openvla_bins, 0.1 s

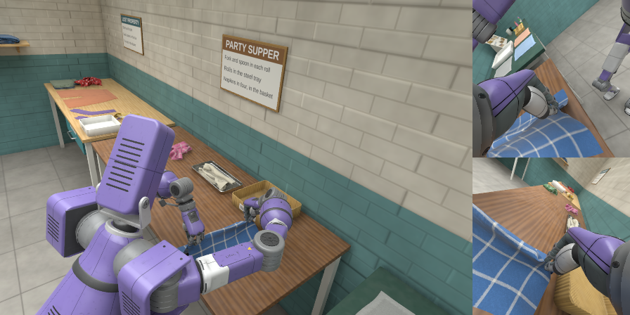R 56 273 1292, -12 83 54, -60 -49 63, 0, tips 16 39 125, 22 52 126, 4 50 126, -13 47 122. L -174 330 1123, -10 83 54, -60 -48 64, 0, tips 14 -37 125, 22 -47 125, 5 -48 125, -13 -47 122. Base. Camera 937, 7 -88 -46

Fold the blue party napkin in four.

127 120 128 131 126 130 0 128 128 128 128 128 128 128 128 128 128 128 128 127 120 127 133 127 131 0 128 128 128 128 128 128 128 128 128 128 128 128 128 128 128
